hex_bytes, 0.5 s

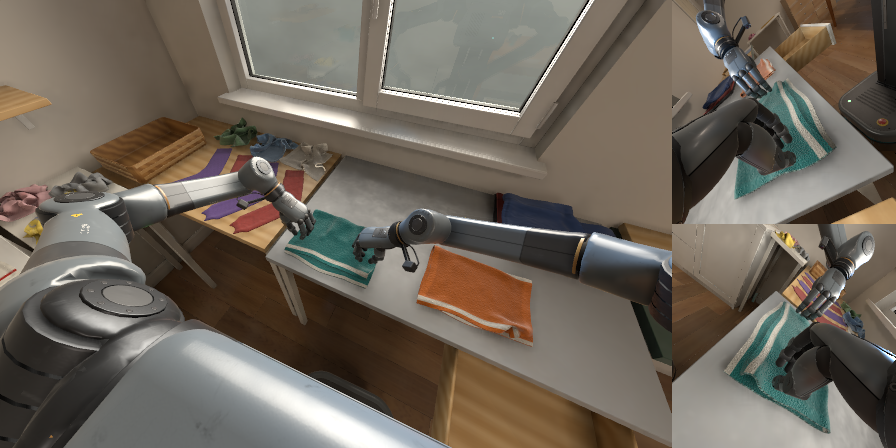R 89 569 345, -5 100 2, -90 -5 43, 13, tips 17 32 124, 25 62 125, 6 62 125, -14 62 121. L -119 569 439, 7 100 -5, -91 8 41, 13, tips 17 -32 124, 25 -61 125, 6 -61 125, -14 -62 121. Base. Head 22 50. Camera 1372, 0 77 64, 100 0 0

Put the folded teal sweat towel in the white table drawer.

83A85978A8008008006747FF6C980082392C8008009327FD7F092780166C75477A7CA80182F67D7FF92B8018256C78048006C07FF7EF6D6801800800800800800
